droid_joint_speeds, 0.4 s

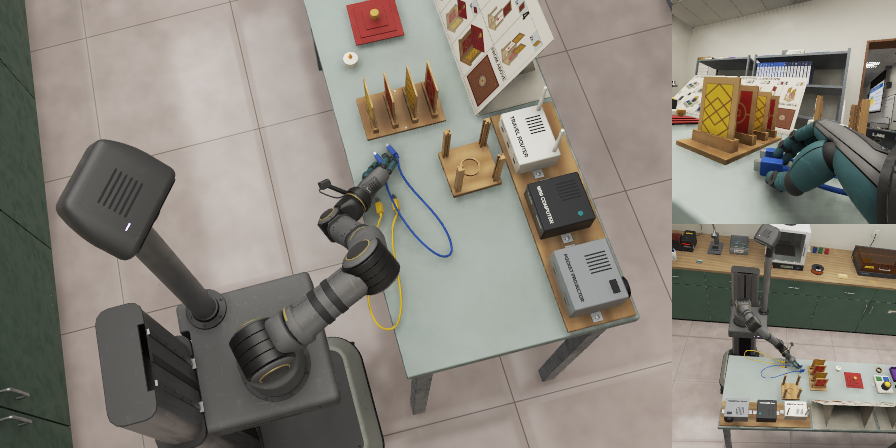R joints -15 71 41 109 1 -71 1, 404 432 18, 30 73 -61, 88 4 48, 18, tips 13 24 104, 20 54 106, 5 55 105. Torso joints 584. Base. Camera 234 -358 1705, 2 37 -93, 97 -24 -8

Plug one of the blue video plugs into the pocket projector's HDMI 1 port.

[-0.01, 0.01, -0.01, -0.03, -0.01, 0.01, 0.00, 0.90, 0.001, 0.011, -0.001, 0.000, -0.015, -0.003, 0.000, -0.013, 0.000, 0.000, 0.000, 0.000, 0.000]
